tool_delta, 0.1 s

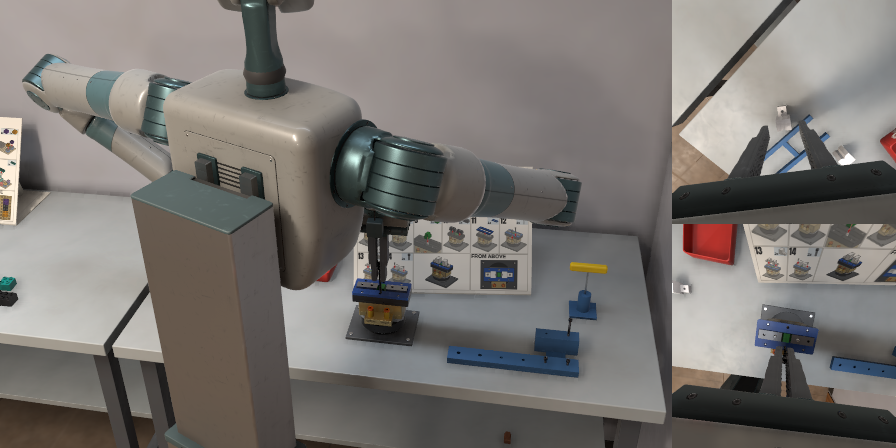R 49 1010 1445, 1 100 2, 98 0 -21, 7. L -377 1105 1589, 0 100 0, 74 0 67, 52. Base. Camera 2019, -2 52 85, 100 4 0

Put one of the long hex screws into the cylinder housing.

R496501500500498500493 L500501500 B500500500
